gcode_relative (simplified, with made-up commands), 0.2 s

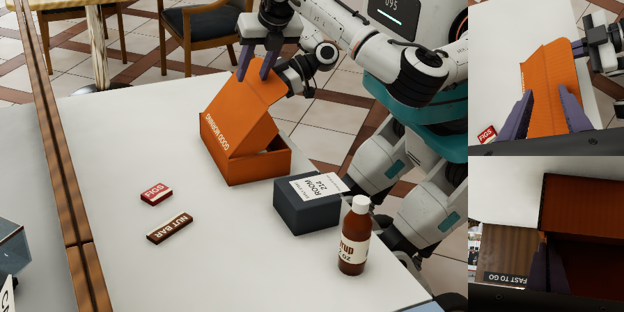R 501 -95 96, 94 -3 -33, 5 100 3, 2. L 494 11 215, 8 -43 -90, -100 1 -10, 44. Base. Camera 928 1114 770, -28 -79 -55, -94 33 0

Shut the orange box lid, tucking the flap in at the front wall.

T1 G91 G1 X0.0 Y0.0 Z0.0 A0.0 B0.0 C0.0 S0.0
T2 G91 G1 X-2.5 Y0.2 Z-20.9 A-0.1 B0.1 C0.1 S45.1
